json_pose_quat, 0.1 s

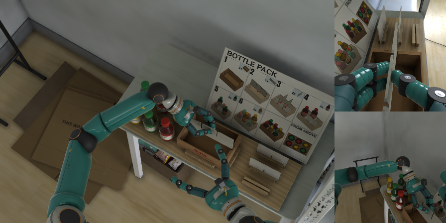R 385 -49 455, 47 85 -24, 88 -48 3, 126, tips 0 -75 146, 12 74 147, -12 74 147. L 606 19 164, 7 -75 -66, -100 -2 -8, 0, tips 0 7 144, 12 -6 146, -12 -6 146. Camera 2 -255 1768, 34 25 -91, 45 -89 -7
{"right": {"position": [0.385, -0.049, 0.455], "rotation": [0.303, -0.674, -0.410, -0.535], "gripper": 0.126, "thumb": [0.000, -0.075, 0.146], "index": [0.012, 0.074, 0.147], "middle": [-0.012, 0.074, 0.147]}, "left": {"position": [0.606, 0.019, 0.164], "rotation": [0.262, 0.639, -0.648, 0.321], "gripper": 0.000, "thumb": [0.000, 0.007, 0.144], "index": [0.012, -0.006, 0.146], "middle": [-0.012, -0.006, 0.146]}}

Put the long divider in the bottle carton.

{"left": {"position": [0.606, 0.019, 0.150], "rotation": [0.262, 0.638, -0.647, 0.324], "thumb": [0.000, -0.016, 0.129], "index": [0.012, 0.013, 0.135], "middle": [-0.012, 0.013, 0.135]}}
